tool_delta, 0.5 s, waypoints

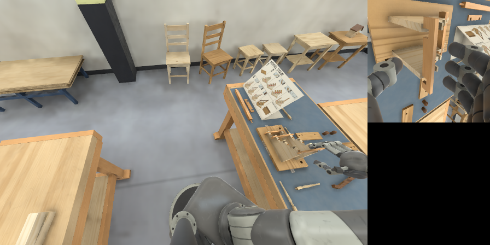R 706 643 218, -10 77 63, -12 -63 76, 66, tips 0 -53 176, 30 37 178, 0 36 178, -30 36 178. Base. Camera 867, 0 84 54, 100 0 0

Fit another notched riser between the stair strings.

R499516495544500500466t500522500i500485500m500486500r500486500 B500500500
